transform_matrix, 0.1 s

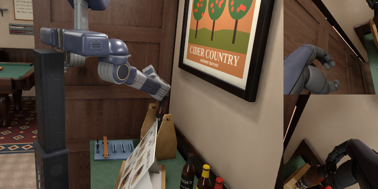R 632 106 329, 7 0 -100, 100 -1 7, 16, tips 14 32 123, 22 63 125, 5 64 124, -10 43 56, -22 41 51. L 423 360 443, 0 -1 -100, -100 0 0, 31, tips 15 -24 125, 24 -70 125, 7 -70 125, -10 -40 66, -22 -39 59. Base. Camera -406 -1053 788, 58 77 -27, 81 -59 6
right matrix: 0.014 0.998 0.068 0.632 1.000 -0.014 -0.003 0.106 -0.002 0.068 -0.998 0.329; gripper: 0.016; thumb: 0.014 0.032 0.123; index: 0.022 0.063 0.125; middle: 0.005 0.064 0.124; ring: -0.010 0.043 0.056; little: -0.022 0.041 0.051
left matrix: 0.003 -1.000 0.000 0.423 -1.000 -0.003 -0.008 0.360 0.008 0.000 -1.000 0.443; gripper: 0.031; thumb: 0.015 -0.024 0.125; index: 0.024 -0.070 0.125; middle: 0.007 -0.070 0.125; ring: -0.010 -0.040 0.066; little: -0.022 -0.039 0.059
base: 0.000 0.000 0.000

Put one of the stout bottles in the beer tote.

right matrix: 0.015 0.997 0.072 0.636 1.000 -0.014 -0.002 0.106 -0.001 0.072 -0.997 0.323; gripper: 0.001; thumb: 0.018 0.070 0.104; index: 0.020 0.041 0.117; middle: 0.005 0.045 0.115; little: -0.021 0.041 0.052
left middle: 0.007 -0.069 0.125; little: -0.021 -0.039 0.059
